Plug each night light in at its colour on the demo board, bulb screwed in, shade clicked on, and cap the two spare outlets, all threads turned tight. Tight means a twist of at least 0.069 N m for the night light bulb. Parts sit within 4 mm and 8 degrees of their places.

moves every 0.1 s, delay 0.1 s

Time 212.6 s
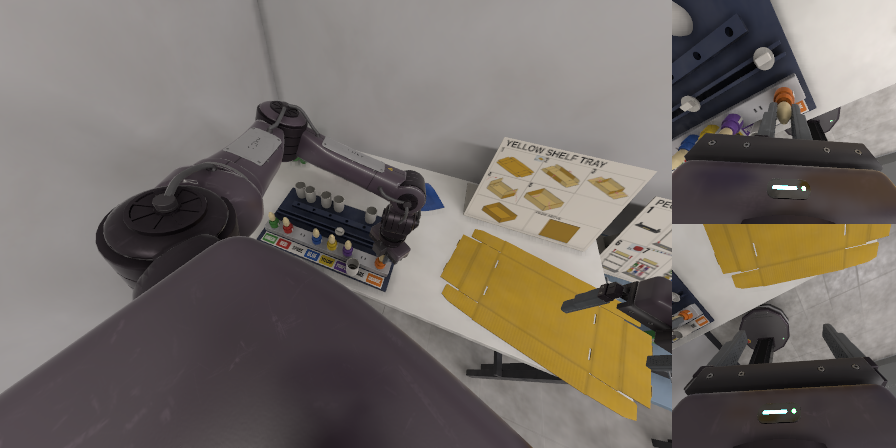C557 R608604260500600500572500430110e605515188 L533664321500600500537500407019e468567345 E544557

L499501499500558500500
L499501499500559500500
L499501499500559500500e507489501
L499501499500558500500
L499501499500558500500
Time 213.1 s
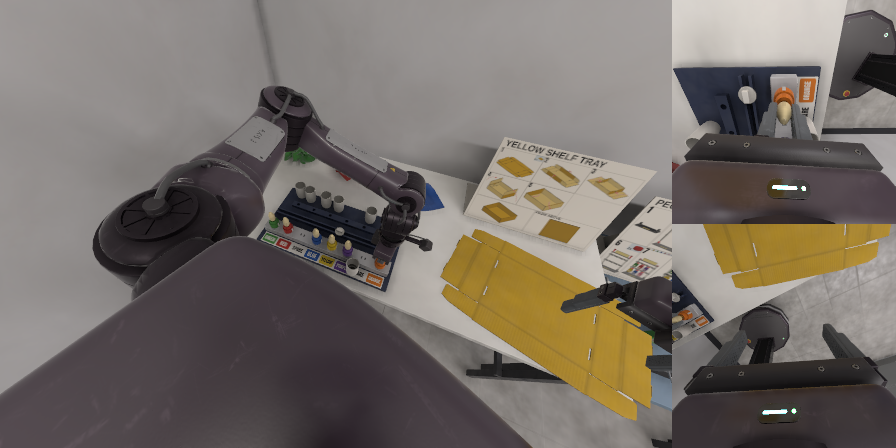C557 R608604260500600500572500430110e604515188 L533664321500600500433500425019e471561346 E544557

L499501499500558500500e509487500
L499501499500558500500
L499501499500558500500
L499501499500558500500
L499501499500558500500e511487498
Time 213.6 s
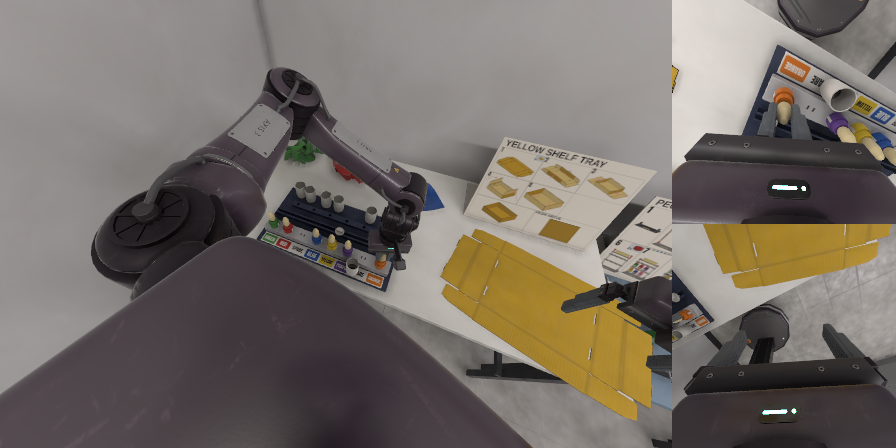C557 R608604260500600500572500430110e604515188 L533664321500600500401500515019e474555346 E544557

L499501499500559500500
Re501500503 L499501499500559500500e505496499
Re501500504 L499501499500558500500e502501499
Re501501503 L499501499500557500500e502501500
L499501499500558500500e504499500
